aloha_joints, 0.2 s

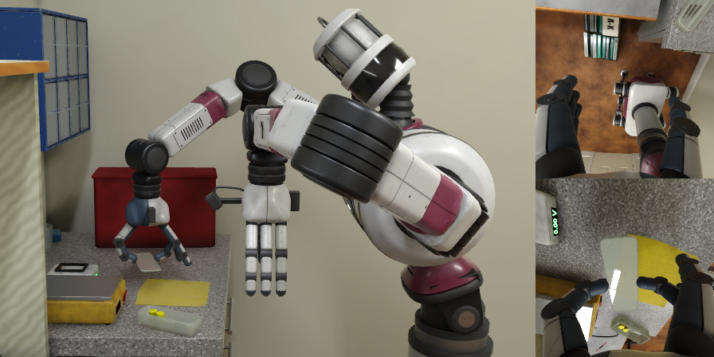R joints 143 21 39 88 -53 -60 -157, 656 -178 65, 1 0 -100, -94 -33 -1, 37, tips 0 -31 129, 23 78 145, 0 23 131, -23 85 142. L joints 147 51 77 136 117 85 -9, 411 180 172, 0 0 -100, 0 -100 0, 126, tips 0 76 145, 23 -74 147, 0 -74 147, -23 -74 147. Torso joints 105. Camera 449 1183 516, -4 -98 -19, -100 3 3
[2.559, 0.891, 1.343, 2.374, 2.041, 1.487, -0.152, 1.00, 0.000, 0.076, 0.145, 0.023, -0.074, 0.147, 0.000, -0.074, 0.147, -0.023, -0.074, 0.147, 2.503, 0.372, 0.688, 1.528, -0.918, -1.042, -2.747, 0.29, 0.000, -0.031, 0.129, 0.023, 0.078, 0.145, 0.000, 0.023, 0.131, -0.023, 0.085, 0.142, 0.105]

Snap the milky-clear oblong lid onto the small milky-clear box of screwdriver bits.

[2.559, 0.892, 1.343, 2.375, 2.040, 1.486, -0.152, 1.00, 0.000, 0.076, 0.145, 0.023, -0.074, 0.147, 0.000, -0.074, 0.147, -0.023, -0.074, 0.147, 2.498, 0.305, 0.736, 1.563, -0.922, -1.035, -2.792, 0.17, 0.000, -0.021, 0.126, 0.023, 0.078, 0.145, 0.000, 0.009, 0.125, -0.023, 0.085, 0.143, 0.105]
